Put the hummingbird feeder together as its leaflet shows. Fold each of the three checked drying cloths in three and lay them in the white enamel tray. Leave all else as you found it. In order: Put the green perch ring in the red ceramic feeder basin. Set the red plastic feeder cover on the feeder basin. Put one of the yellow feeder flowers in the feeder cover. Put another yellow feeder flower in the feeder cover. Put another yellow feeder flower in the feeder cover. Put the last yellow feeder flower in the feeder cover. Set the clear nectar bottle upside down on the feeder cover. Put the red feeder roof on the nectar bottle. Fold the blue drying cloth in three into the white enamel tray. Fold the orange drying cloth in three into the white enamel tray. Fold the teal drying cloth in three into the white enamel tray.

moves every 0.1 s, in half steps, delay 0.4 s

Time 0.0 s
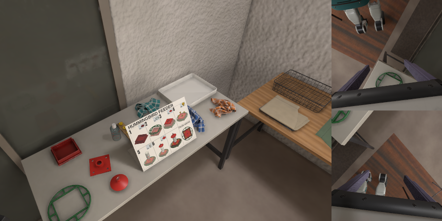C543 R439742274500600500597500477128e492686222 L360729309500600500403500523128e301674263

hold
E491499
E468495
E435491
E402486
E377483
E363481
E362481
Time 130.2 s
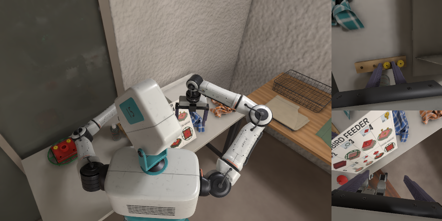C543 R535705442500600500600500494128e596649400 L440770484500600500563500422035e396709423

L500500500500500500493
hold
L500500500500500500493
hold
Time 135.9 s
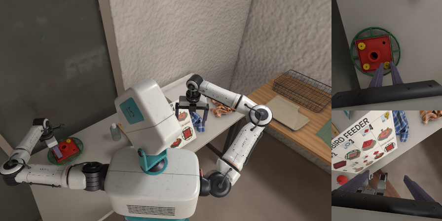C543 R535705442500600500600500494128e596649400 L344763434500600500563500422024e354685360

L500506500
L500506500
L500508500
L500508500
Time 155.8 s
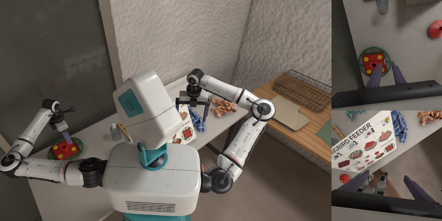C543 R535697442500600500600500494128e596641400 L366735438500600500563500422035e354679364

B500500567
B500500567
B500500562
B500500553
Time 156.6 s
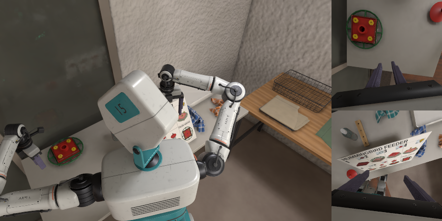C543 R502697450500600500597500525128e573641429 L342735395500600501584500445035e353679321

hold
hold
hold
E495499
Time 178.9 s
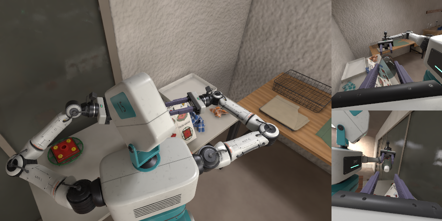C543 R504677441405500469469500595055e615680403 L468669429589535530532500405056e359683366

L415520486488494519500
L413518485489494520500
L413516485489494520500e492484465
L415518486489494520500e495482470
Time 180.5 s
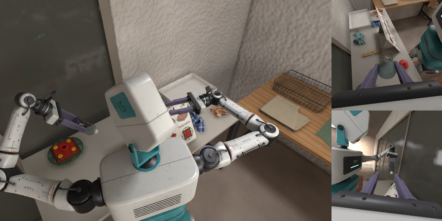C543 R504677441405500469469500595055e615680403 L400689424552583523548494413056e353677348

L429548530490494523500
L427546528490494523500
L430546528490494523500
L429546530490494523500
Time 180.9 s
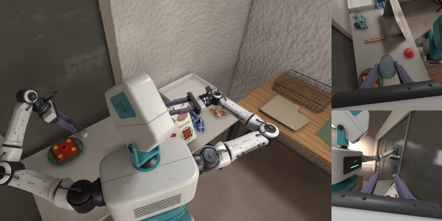C543 R504677441405500469469500595055e615680403 L384699431537592516553494416056e355676354

L429546530490494523500
L433550531491494519500
L440554532494494516500
L442558533494496516500
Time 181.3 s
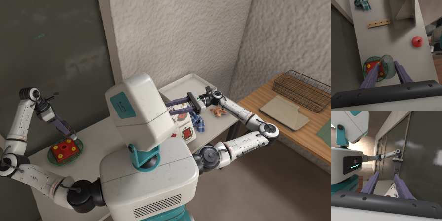C543 R504677441405500469469500595055e615680403 L369710437521597510558496419056e357675361

L443560532495498514500
L456564527496498513500
L467566521499498510500
L482558513
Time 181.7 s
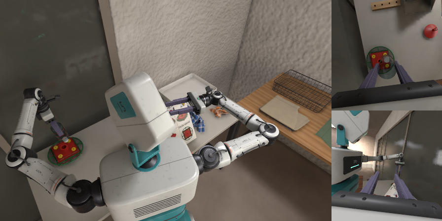C543 R504677441405500469469500595055e615680403 L355721443508600503562497421056e361675369

L495544506
L500524500
L500506500500500500500
hold
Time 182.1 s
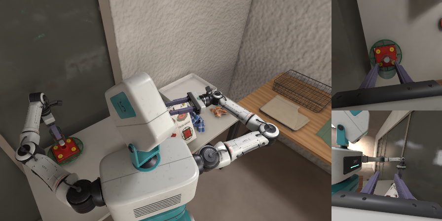C543 R504677441405500469469500595055e615680403 L346735448500600500563500422056e365679376

L501500501
hold
hold
hold
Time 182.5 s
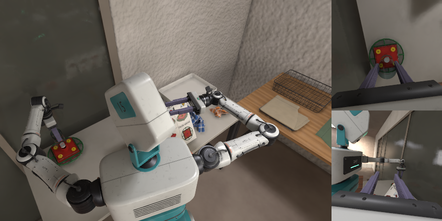C543 R504676441405500469469500595055e615680403 L345739448500600500563500422056e364681376

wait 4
L500502500
L501504499
L501506499
L500506500
L500504500
L500504500
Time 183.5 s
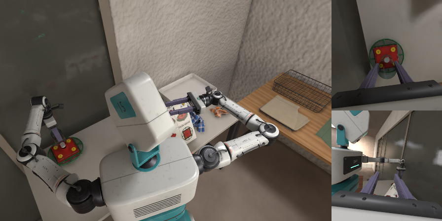C543 R504677441405500468468500595055e615680403 L346739448500600500563500422056e365681376

L500504500
L500506500
L500506500
L500506500
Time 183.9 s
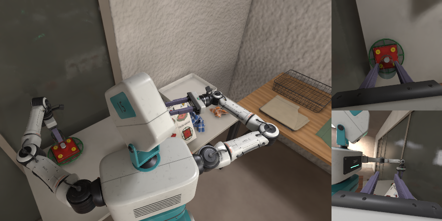C543 R504677441405500468468500595055e615680403 L346740448500600500563500422056e364682376

L500508500
L500508500
L500508500
L500508500
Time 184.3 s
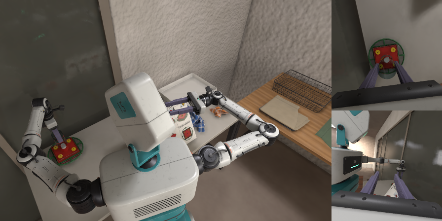C543 R504677441405500468468500595055e615680403 L346742448500600500563500422056e364682376

L500510500
L500508500
L500504500
hold
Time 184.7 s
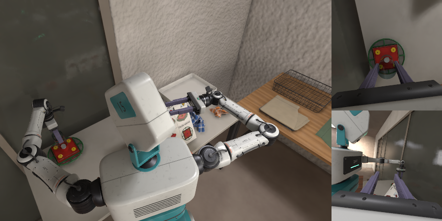C543 R504677441405500469469500595055e615680403 L346743448500600500563500422056e364683376

hold
L500502500
L500504500
L500506500
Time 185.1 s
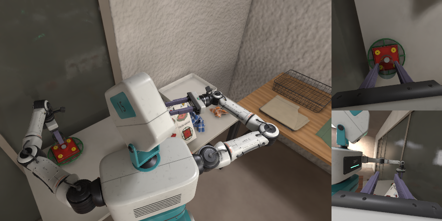C543 R504677441405500469469500595055e615680403 L346745448500600500563500422056e364684376

L500506500
L500506500
L500504500
L500504500
hold
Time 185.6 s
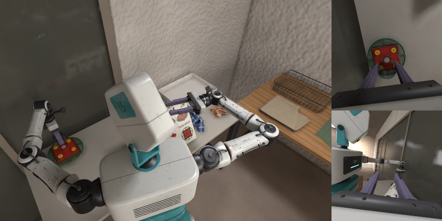C543 R504677441405500469469500595055e615680403 L346746448500600500563500422056e364684376

hold
R500500500 L500504500
L500506500
L500508500
L500510500
L500512500
L500514500
hold
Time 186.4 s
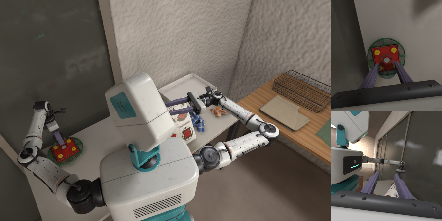C543 R504676441405500468468500595055e615680403 L346747448500600500563500422056e364685376

L500516500
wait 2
L500512500
L500508500
L500504500
L500502500
L500498500
hold
L500496500
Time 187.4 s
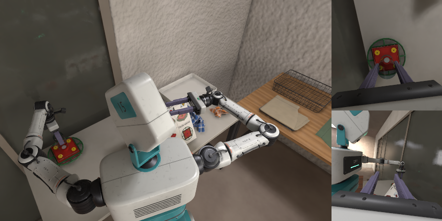C543 R504677441405500469469500595055e615680403 L346747448500600500563500422056e364685376

L500496500
L500496500
hold
hold
hold
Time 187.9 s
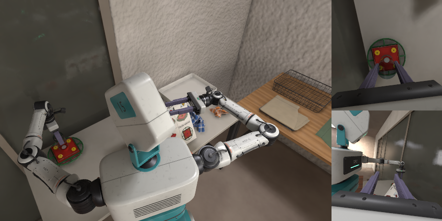C543 R504676441405500469469500595055e615680403 L346747448500600500563500422056e364685376

L500502500
L500506500
L500508500
L500506500500504500500
R500500500 L500504500500522500500
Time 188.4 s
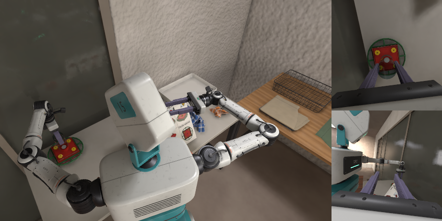C543 R504676441405500468468500595055e615680403 L346746448500600500563500422056e364684376

L500504500500540500500
L500504500500550500500
L500504500500552500500
L500504500500554500500
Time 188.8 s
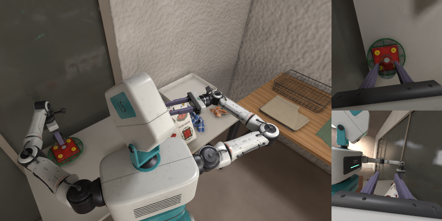C543 R504676441405500468468500595055e615680403 L346747448500600500561500420056e364685376

L500504500500554500500
L499504499500552500500
L499504499500552500500
L500504500500552500500
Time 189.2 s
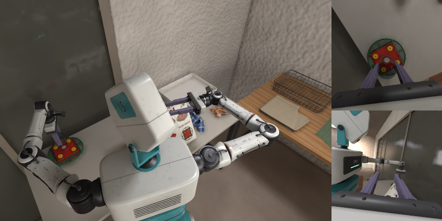C543 R504676441405500468468500595055e615680403 L346747448500600500528500404056e364685376

L500504500499552499500
L499504499499552499500
L499504499500554500500
L500504500500554500500
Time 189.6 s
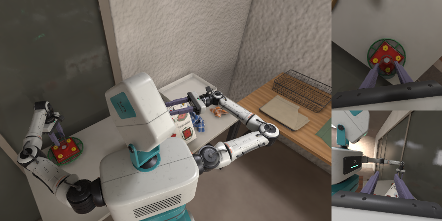C543 R504676441405500469469500595055e615680403 L346747448500600500489500401056e364684375

L500504500499552499500
L500504500499552499500
L500504500500548500500
L500504500500530500500
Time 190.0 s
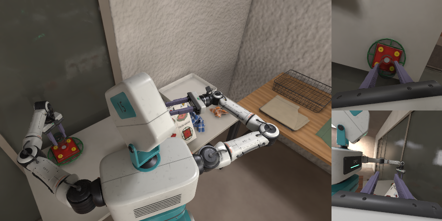C543 R504676441405500469469500595055e615680403 L346747448500600500451500413056e364684375

hold
L500504500499502499500
hold
hold
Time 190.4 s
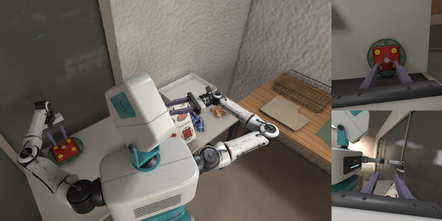C543 R504676441405500469469500595055e615680403 L346747448499600500424500435056e364684375

L501502499
L501500499
L500498500
hold
L500496500
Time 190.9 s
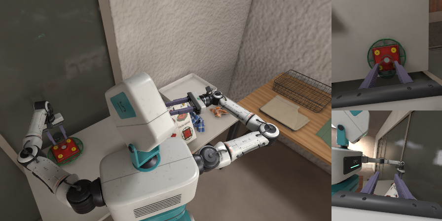C543 R504676441405500469469500595055e615680403 L346747448500600500423500437056e364684376

hold
hold
hold
L500502500
